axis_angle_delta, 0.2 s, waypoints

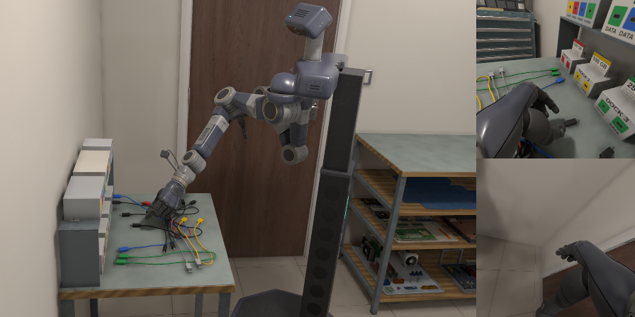R 390 -279 133, 0 0 -100, 100 0 0, 96, tips 15 -12 123, 21 106 124, 4 106 125, -13 107 122, -28 104 102. L 450 445 53, 60 26 -75, 40 -92 0, 11, tips 15 -29 124, 15 -66 126, 6 -43 74, -10 -40 66, -21 -39 59. Base. Camera -224 1760 834, 26 -90 -36, -95 -30 8

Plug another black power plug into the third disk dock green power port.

right position: 0.0 -0.1 0.0
left position: 0.3 0.1 -0.5; rotation: -0.23 0.94 -0.25 0.1; gripper: 1.1; thumb: 0.0 0.0 0.0; index: 0.0 0.0 -0.1; middle: 0.0 0.0 0.0; ring: 0.0 0.0 0.0; little: 0.0 0.0 0.0
base: 0.0 0.0 0.0
